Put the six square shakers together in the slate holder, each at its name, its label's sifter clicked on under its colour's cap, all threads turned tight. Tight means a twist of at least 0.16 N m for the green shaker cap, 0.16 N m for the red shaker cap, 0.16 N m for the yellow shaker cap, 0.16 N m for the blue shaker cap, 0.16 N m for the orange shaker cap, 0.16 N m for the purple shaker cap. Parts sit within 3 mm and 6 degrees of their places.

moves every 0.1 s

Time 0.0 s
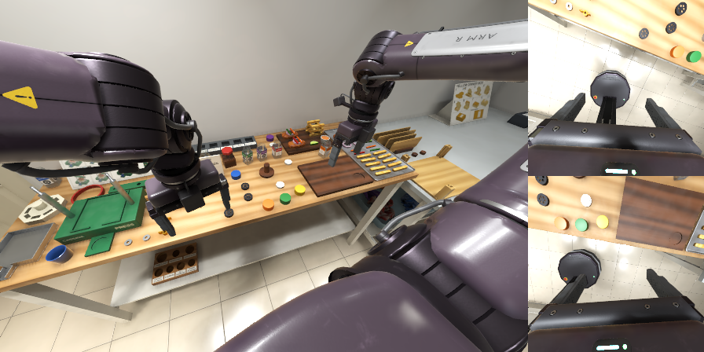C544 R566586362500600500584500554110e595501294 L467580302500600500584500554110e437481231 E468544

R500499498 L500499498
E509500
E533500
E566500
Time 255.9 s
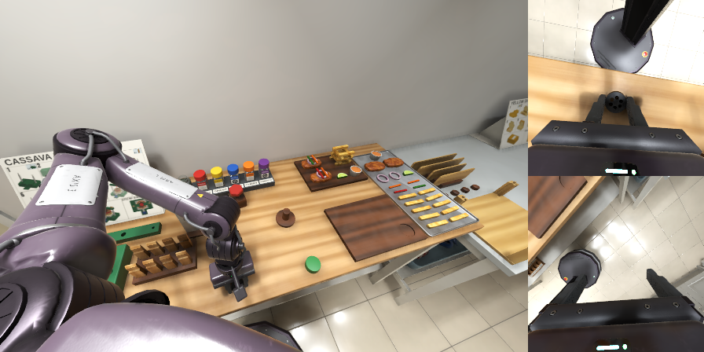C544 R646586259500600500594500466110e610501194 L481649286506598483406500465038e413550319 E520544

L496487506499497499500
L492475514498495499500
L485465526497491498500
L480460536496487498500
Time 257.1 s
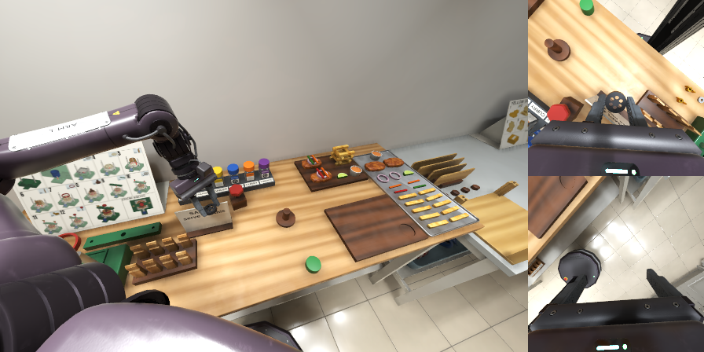C544 R646586259500600500594500466110e610501194 L459606329529593478439500421038e387540293 E520544

L467488547501478501500e500486496
L460499550502475503500
L457510549502473506500
L456516548502472507500
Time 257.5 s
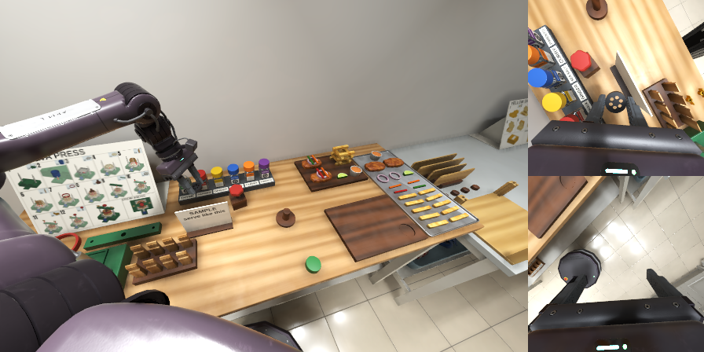C544 R647586259500600500594500466110e610501194 L442607351530595491473499404038e387537292 E520544

L456516548502472507500
L457516547502473507500
L459516544501474507500
L465516537501478506500
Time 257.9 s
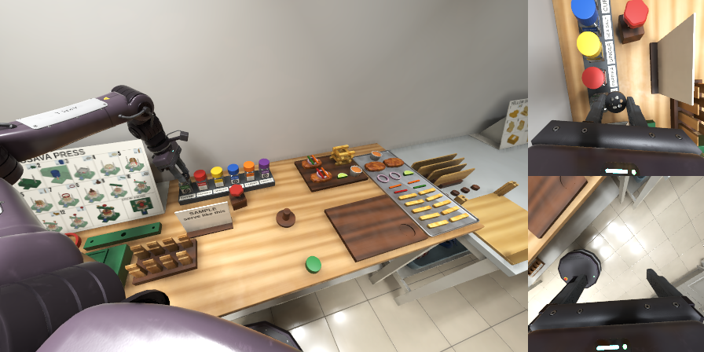C544 R646586259500600500594500466110e610501194 L423615371522598502513499401038e391536297 E520544

L473515529501483505500
L483514518500489503500e511504514
L492512508500494502500
L497507502
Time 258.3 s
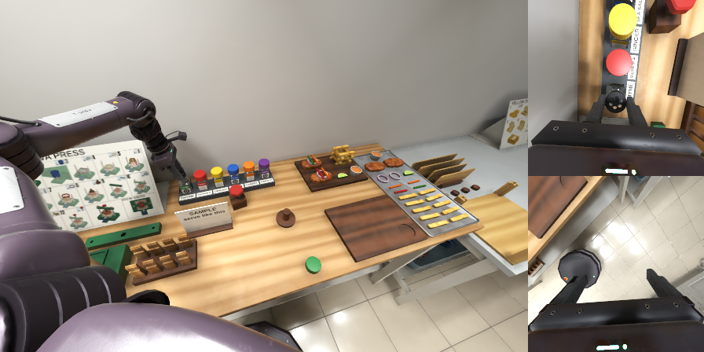C544 R646586259500600500594500466110e610501194 L417621377518598505527500404038e395537302 E520544

hold
hold
hold
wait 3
L501499498
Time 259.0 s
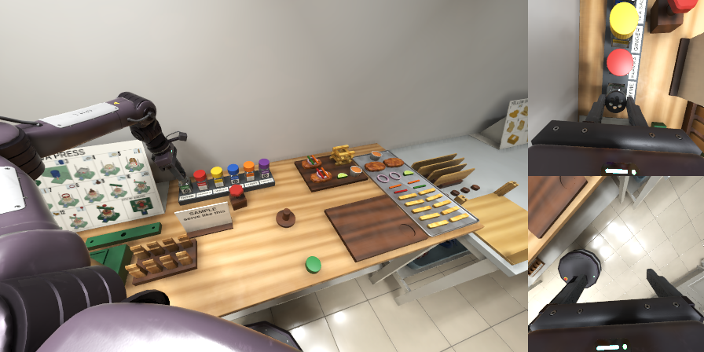C544 R646586259500600500594500466110e610501194 L417621378517598505527500404038e395537302 E520544

hold
hold
hold
L501502499
L501506499
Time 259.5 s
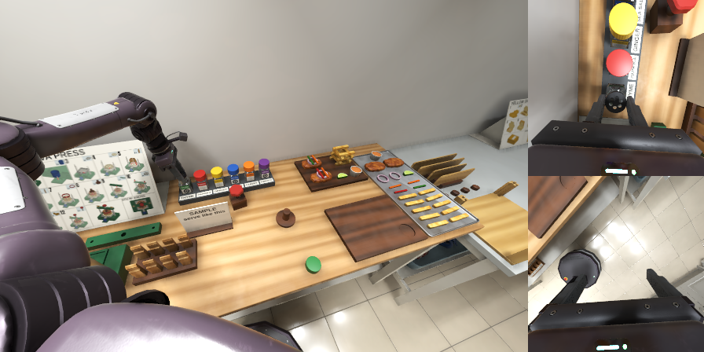C544 R646586259500600500594500466110e610501194 L417621378517598505527500404038e395537302 E520544

L501507498
L500507498
L500509499
L500510499
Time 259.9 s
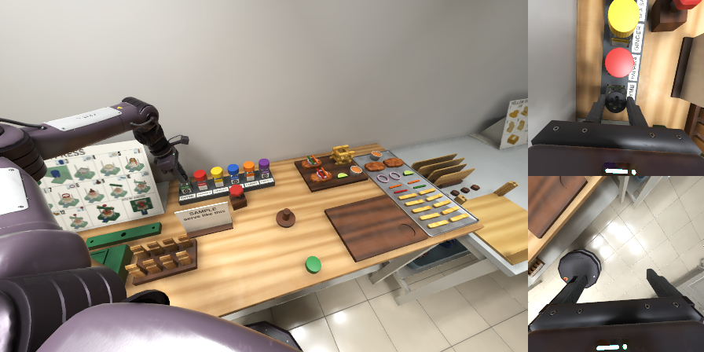C544 R646586259500600500594500466110e610501194 L417624378517598505527500404038e395538303 E520544

L501513499
L501516499e501510503
L500516499
L499515499
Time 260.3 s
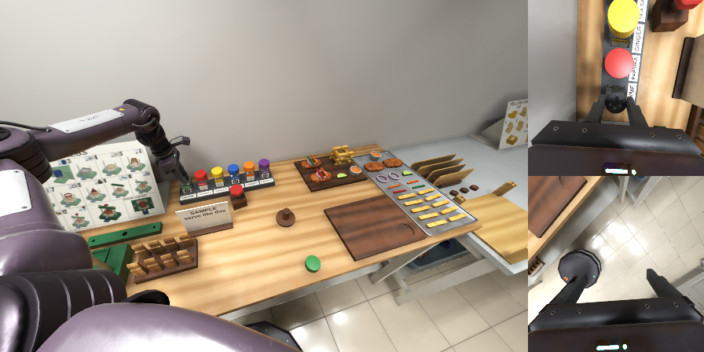C544 R647586260500600500594500466110e610501196 L418625379517598506527501404039e395540305 E520544

L499508499
L498500498
L499494498
L499489498
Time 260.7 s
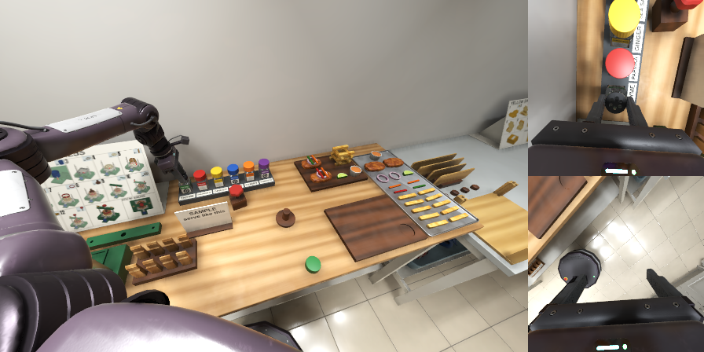C544 R647586259500600500594500466110e610501194 L417624378517598505527500404038e394540302 E520544

L500489497
L500494497
hold
hold
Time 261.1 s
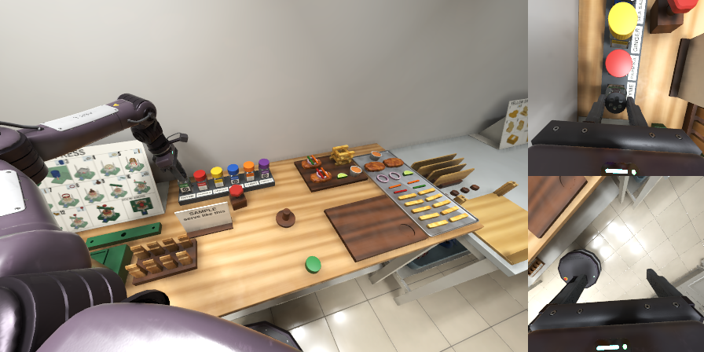C544 R646586259500600500594500466110e610501194 L417622378517598505527500404038e394540302 E520544

hold
L500504499
L500507499
L500506498
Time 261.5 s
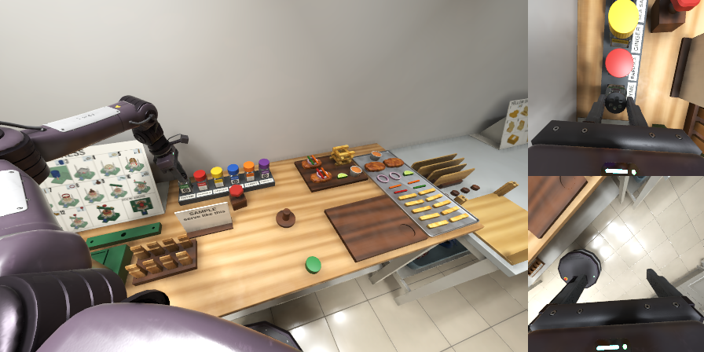C544 R646586259500600500594500466110e610501194 L417624378517598505527500404038e394540302 E520544

L500504499
L500502499
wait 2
L500500499500500500524
hold
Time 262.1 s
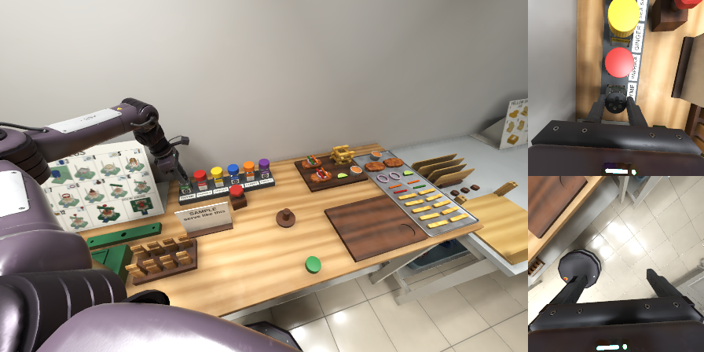C544 R646586259500600500594500466110e610501194 L417625378517598505527500404038e394540302 E520544

hold
hold
hold
hold
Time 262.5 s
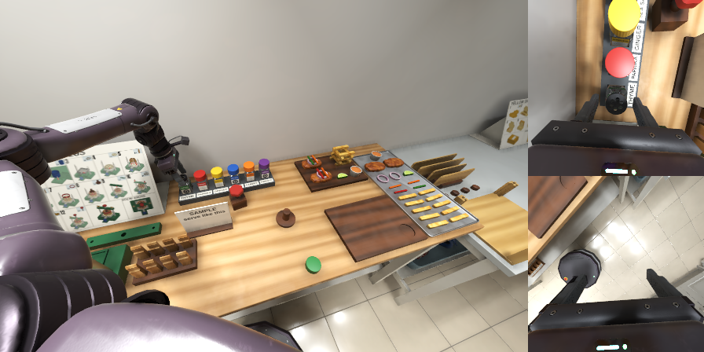C544 R646586259500600500594500466110e610501194 L417625378517598505527500404062e394540302 E520544

L500491498
L501477497500501500500
L506465495500504501500
L513457491500506501500
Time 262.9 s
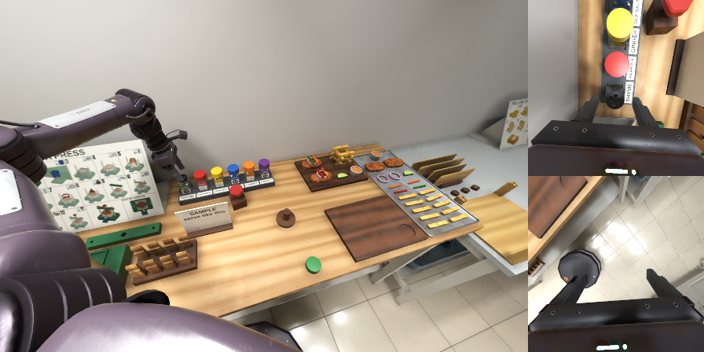C544 R646586259500600500594500466110e610501194 L419616377517598504525500403062e394538301 E520544

L521456486500507501500e503480498
L533465478499508502500e503475495
L544477471499509502500e502480495
L550493467500510502500e502489498
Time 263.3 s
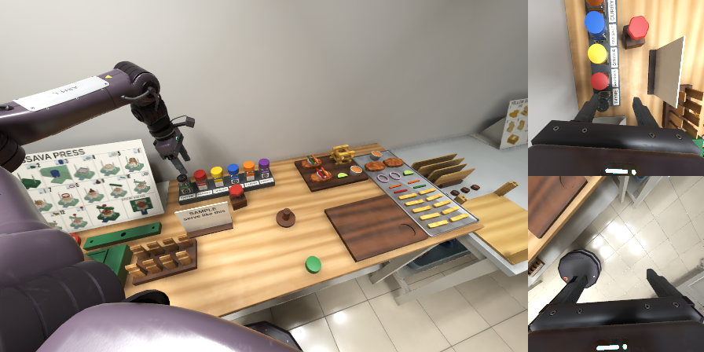C544 R646586259500600500594500466110e610501194 L432601368515599502513500401062e394530299 E520544

L552505466500511502500e505493503
L552511465499511502500
L552514466499511501500
L553515467500512501500
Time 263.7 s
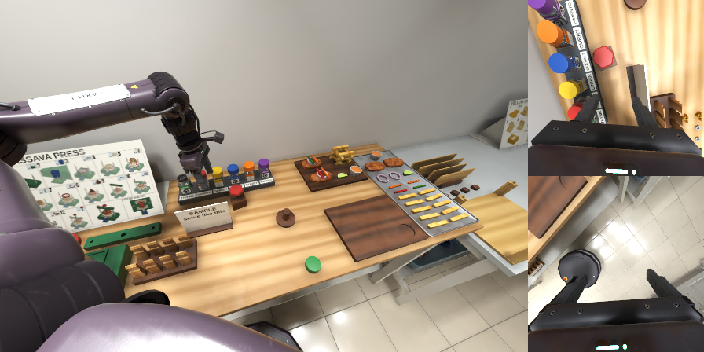C544 R646586259500600500594500466110e610501194 L455605354512599500496500400062e396528301 E520544

L553515466500512502500
L552514466500512502500e529488521
L552514466500512501500e535489522
L553514466500512501500e540491523
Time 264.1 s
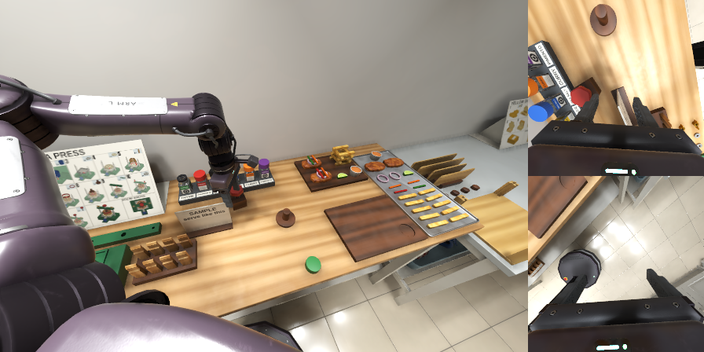C544 R646586259500600500594500466110e610501194 L478611340508600499478500402062e408523310 E520544

L552515466500512501500e546492523
L552514467500512501500
L552514467501512501500
L552514467501512501500
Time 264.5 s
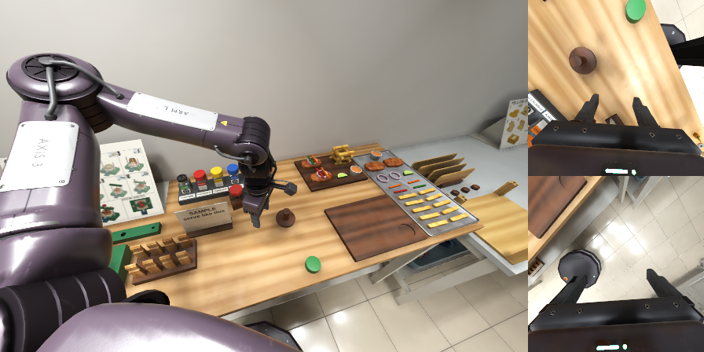C544 R646586259500600500594500466110e609501194 L502618325504600498460500408062e430521319 E520544

L551514467501511501500e561501511
L550515467501510501500e564504506
L550517468501510501500e563509502
L547520470500509501500e560513497
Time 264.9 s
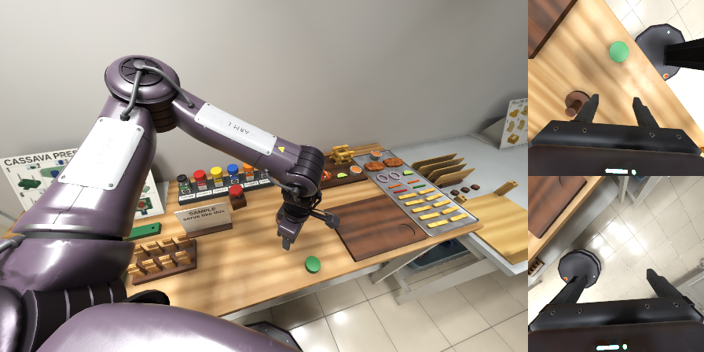C544 R646586259500600500594500466110e609501194 L524625311501600499446500416062e457523323 E520544

L542524473501508501500e556516493
L531527479501507500500e544518493
L520527486500505500500
L510521493500503499500
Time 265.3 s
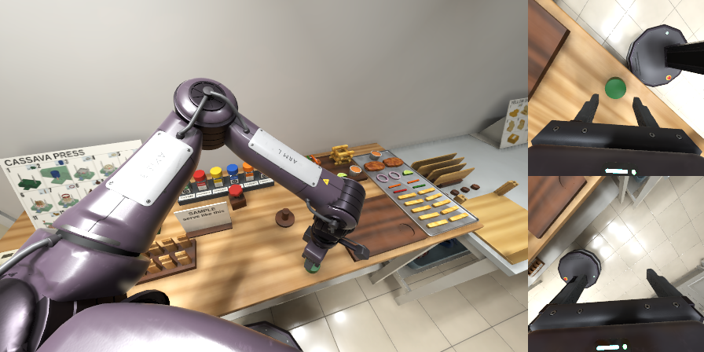C544 R646586259500600500594500466110e609501194 L539637302499600500438499422062e476530320 E520544

L503514497
L499507499
hold
hold
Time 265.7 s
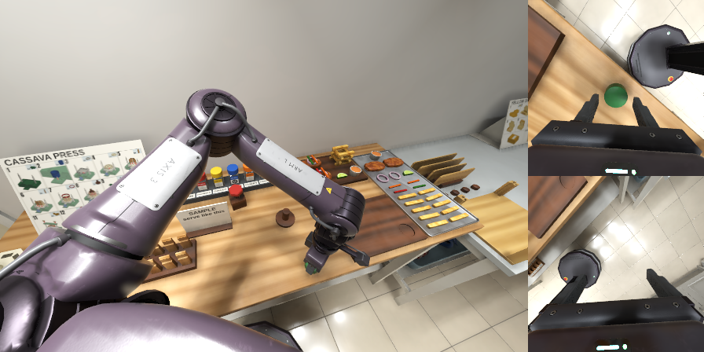C544 R646586259500600500594500466110e609501194 L540641301500600500437500423062e479533320 E520544

L499499500
hold
hold
L497499501
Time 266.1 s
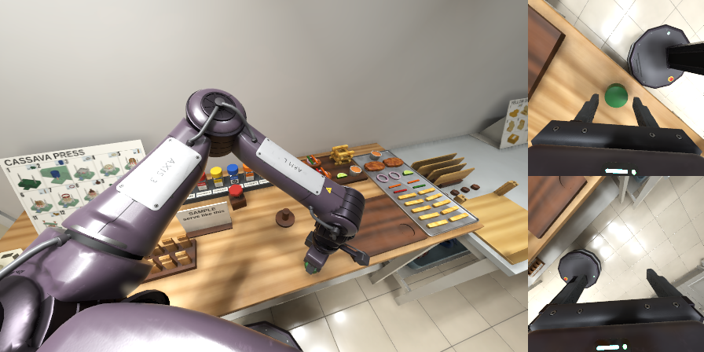C544 R646586259500600500594500466110e609501194 L540641302500600500437500423062e478533320 E520544

hold
hold
L499501499
L498510499
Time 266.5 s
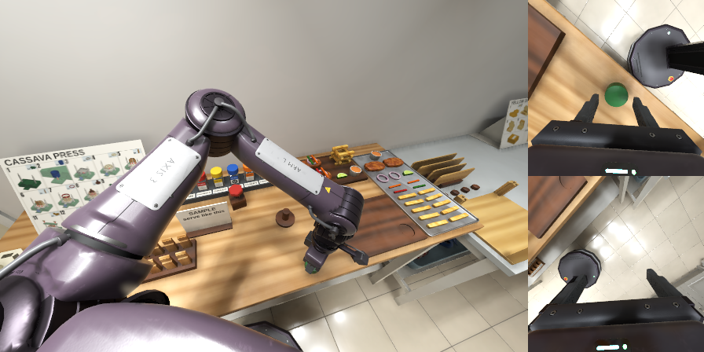C544 R646586259500600500594500466110e609501194 L540641302501600500437500423062e478533320 E520544

L497519500
L497520500
L498515500501500500500
L499507500
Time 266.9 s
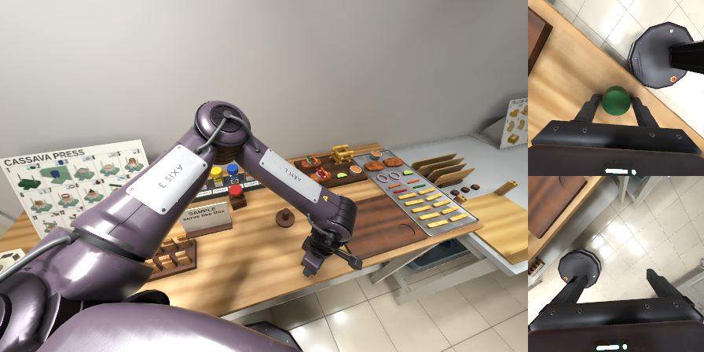C544 R646586259500600500594500466110e609501194 L540649302500600500437500423062e480538320 E520544

hold
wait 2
L498499499500500500482
hold
hold
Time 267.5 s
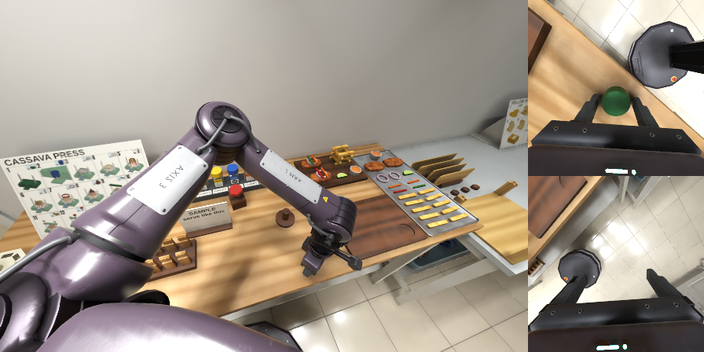C544 R646586259500600500594500466110e609501194 L539649302500600500437500423055e480538320 E520544

hold
hold
L499500500
L499497500500500500495
L499484499
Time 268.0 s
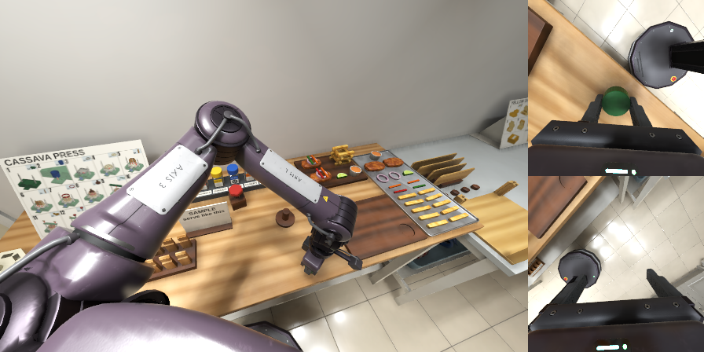C544 R646586259500600500594500466110e609501194 L539648302500600500437500423047e480538320 E520544

L498469500e495479498
L495453502e487469498
L489443505e478466499
L479443511e468467500
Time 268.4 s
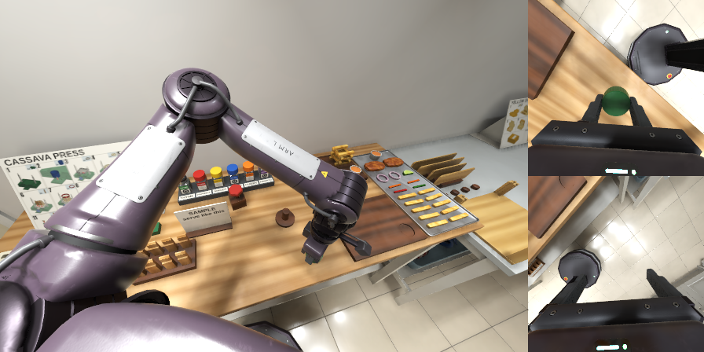C544 R646586259500600500594500466110e609501194 L536627304500600501437501423047e473526320 E520544

L468449518e459470500
L457461525e451478500
L450474530e446486500
L446486532e446493498
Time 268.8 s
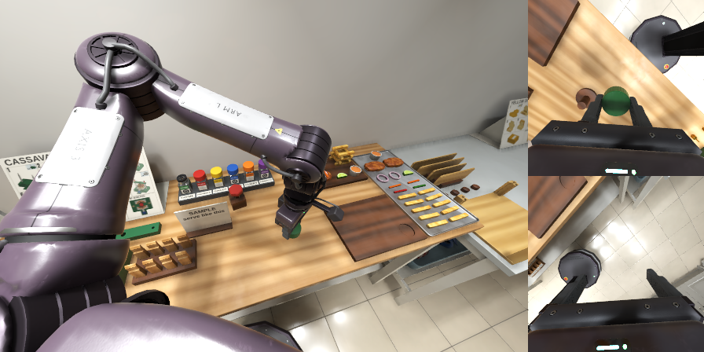C544 R646586259500600500594500466110e609501194 L518612316501600500437501423047e451516320 E520544

L444493533e447498495
L443496533e449502492
L444497533e452504490
R499499499 L444498533e456506488
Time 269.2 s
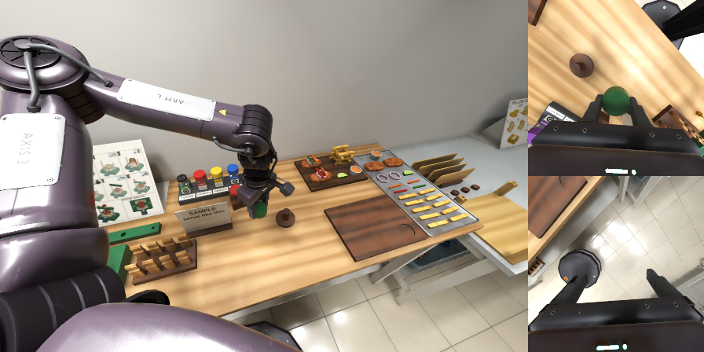C544 R646586259500600500594500466110e609501194 L494610330500600500437500423047e427516316 E520544

L444498533e459507486
L444497534e464508485
L443497534e469509485
L443497533e473509485
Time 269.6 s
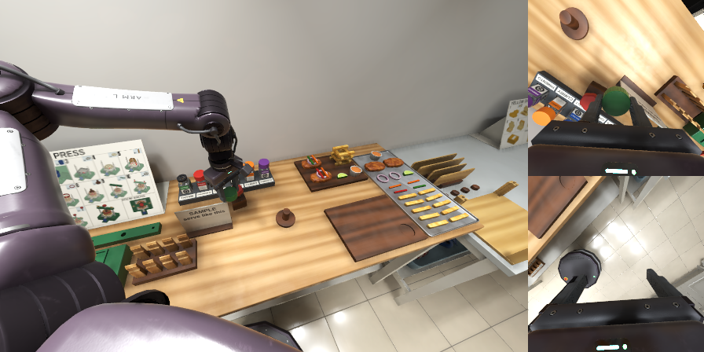C544 R646586259500600500594500466110e610501194 L469609345501600500437500423047e409519309 E520544

L444497533e479508487
L444497533e484507490
L444497534e489507494
L444498534e494504497
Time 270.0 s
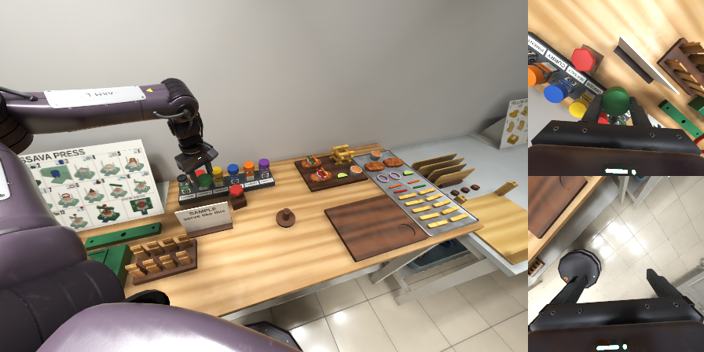C544 R647586259500600500594500466110e610501194 L445608360501600499437500423047e400523303 E520544

L445500534
L447503533
L450509531
L460516525501501501500e507513512
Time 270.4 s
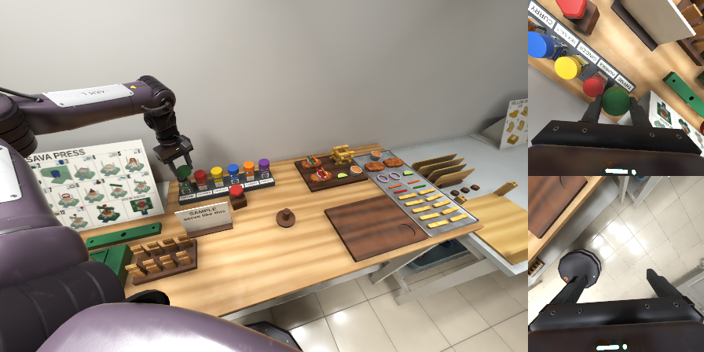C544 R647586259500600500594500466110e610501194 L422612374501600499437500423047e400526304 E520544

L472520517e506518513
L484520509
L494515504
L499507501
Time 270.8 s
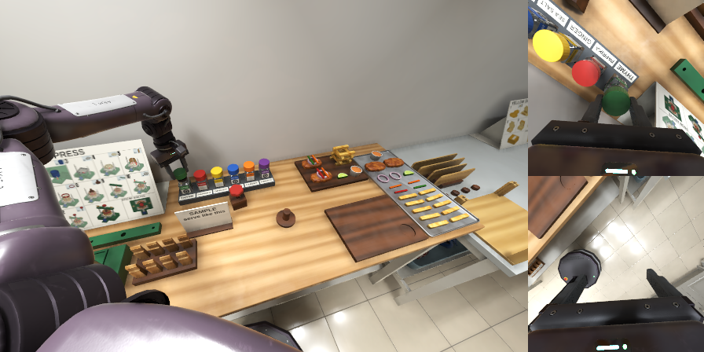C544 R647586259500600500594500466110e610501194 L416620377500600500436500423047e401531306 E520544

hold
hold
hold
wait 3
L501499497
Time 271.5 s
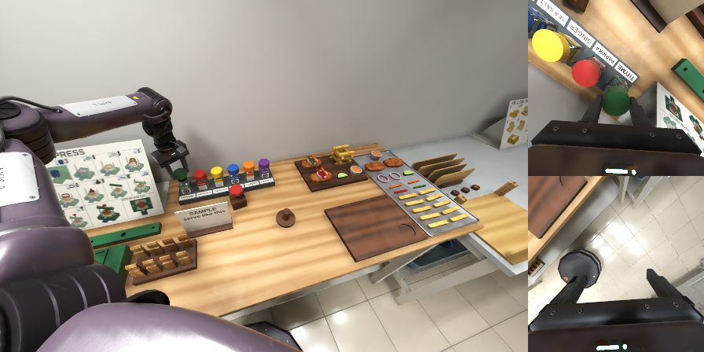C544 R647586259500600500594500466110e610501194 L416620378500600500436500423047e401531307 E520544

hold
hold
hold
L499503500
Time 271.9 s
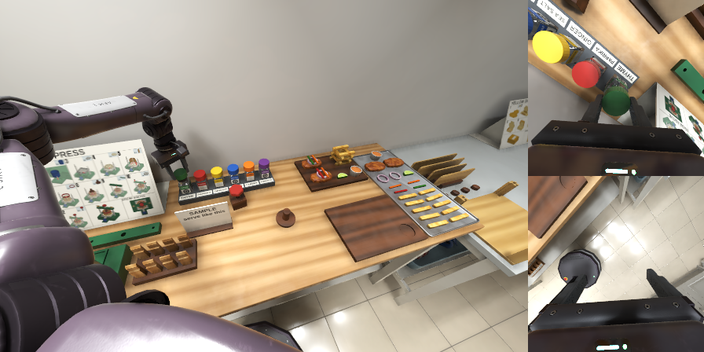C544 R646586259500600500594500466110e610501194 L416620377500600500436500423047e401531307 E520544

L498506500
L499509500e503508505
L499511499e502510505
L499510498e502507504
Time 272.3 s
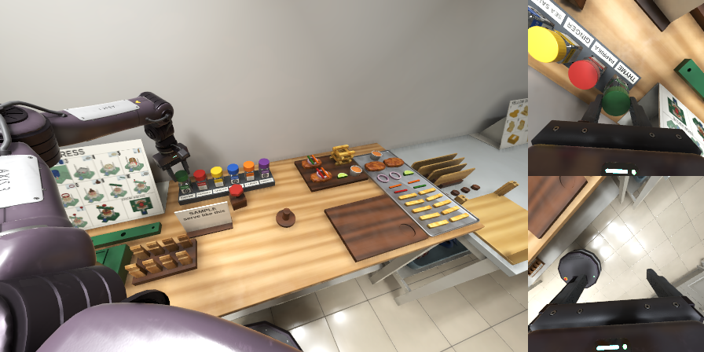C544 R646586259500600500594500466110e610501194 L416624378500600500436500423047e401534308 E520544

L500508499500503500500e503505504
L500505498500521500500e502505503
L500502499500541500500e502502502
L500502499500550500500
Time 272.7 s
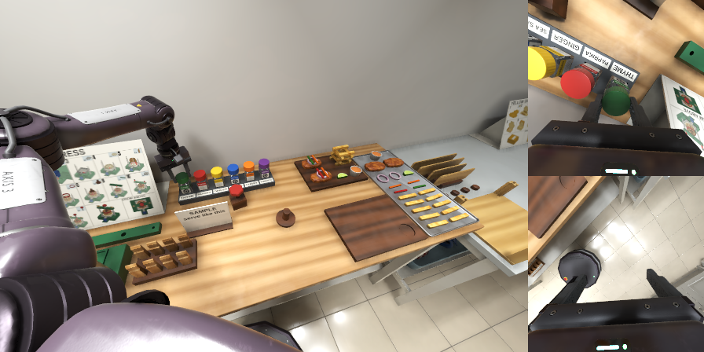C544 R646586259500600500594500466110e610501194 L416625378500600500415500447047e401536308 E520544

L499502498500552500500e502500502
L499502498500552500500
L499502498500552500500e502503503
L498502498500552500500
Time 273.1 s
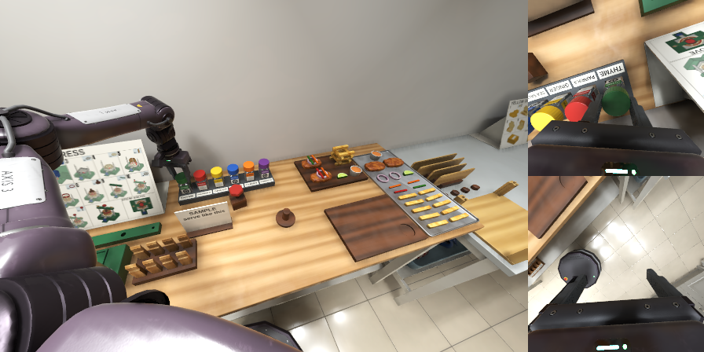C544 R646586259500600500594500466110e610501194 L416626378500600500402500521047e401536308 E520544

L498502498500552500500
L498502499500552501500e503502503
L498502499500552501500
L497502499500552501500
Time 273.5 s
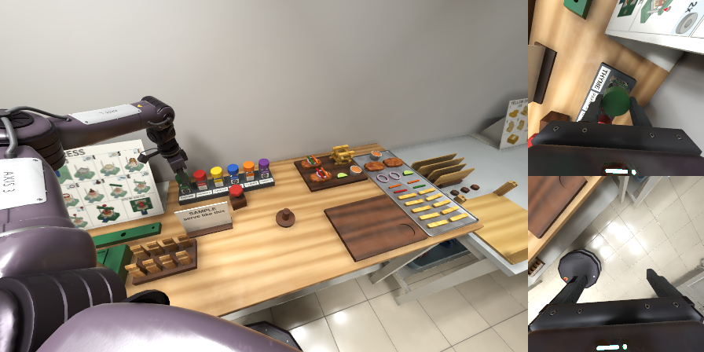C544 R646586259500600500594500466110e610501194 L416626378500600500446500584047e401536308 E520544

L497502499500551501500e502501502
L497501499500543501500
L497500499501533500500
L497500500501522500500
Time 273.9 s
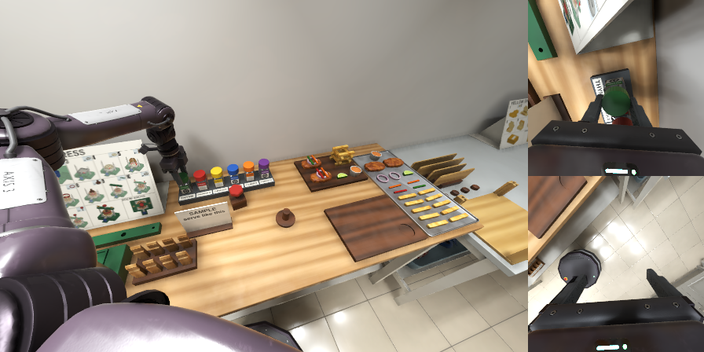C544 R646586259500600500594500466110e610501194 L416626378501600500507500600047e400536308 E520544

L497500500500513501500
L498500500
L498500500501502501500
hold
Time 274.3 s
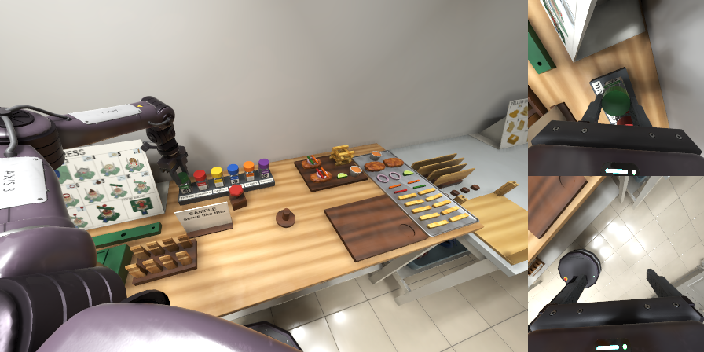C544 R646586259500600500594500466110e610501194 L416626378500600500519500598047e401535308 E520544

hold
L498500500501500501510
hold
hold
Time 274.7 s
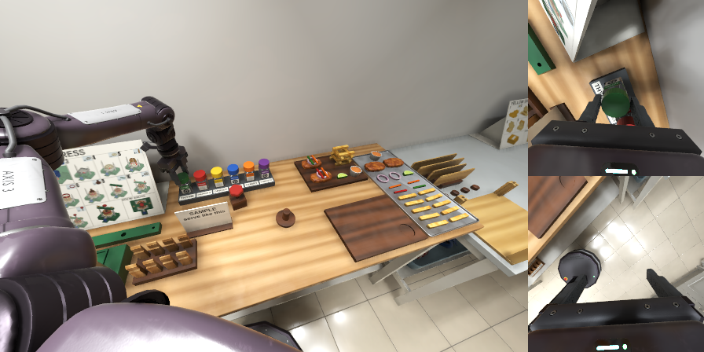C544 R646586259500600500594500466110e610501194 L416626378500600500519500598057e401535308 E520544

hold
L499499499500488500500
L500499498500467500500
L500499498500453500500
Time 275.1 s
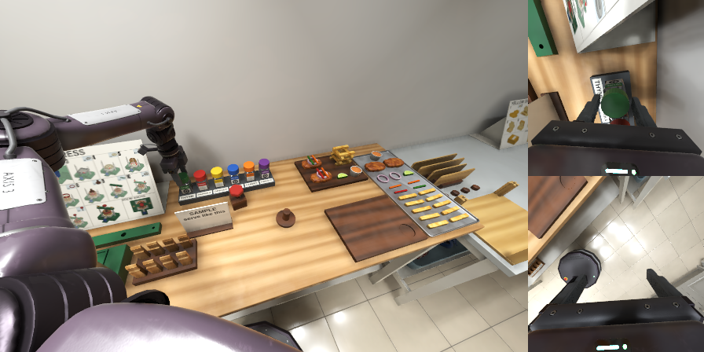C544 R646586259500600500594500466110e610501194 L416626377500600500486500599057e401536308 E520544

L500499499500450500500
L500499499500449500500
L500499499500449500500e502502502
L500499499500449500500
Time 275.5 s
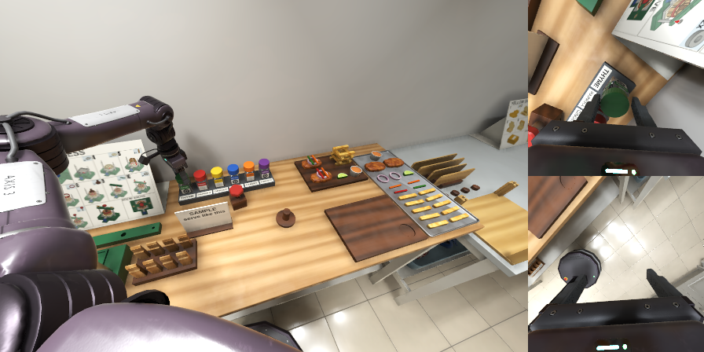C544 R647586259500600500594500466110e610501194 L416626378500600500421500561057e400538308 E520544

L500499499500448500500
L500500498500448500500
L499500498500449501500
L499499499500449501500
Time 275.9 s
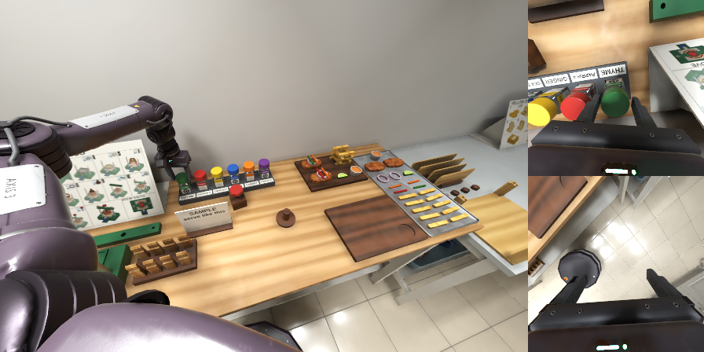C544 R647586259500600500594500466110e610501194 L416626378500600499401500488057e400540308 E520544

L500499499500449500500
L500499498500452500500e501502501
L500499499501457500500e502496501
L501499499501469500500
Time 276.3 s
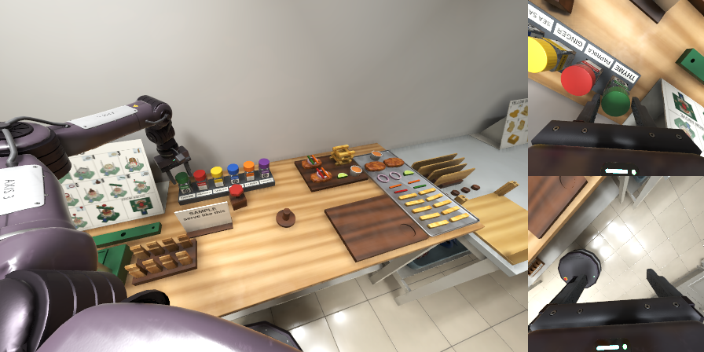C544 R647585259500600500594500466110e610501194 L416625378500600500431500428057e399540307 E520544

L500499499500486500500
hold
L500499499500500500500
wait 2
L500499499500500500485
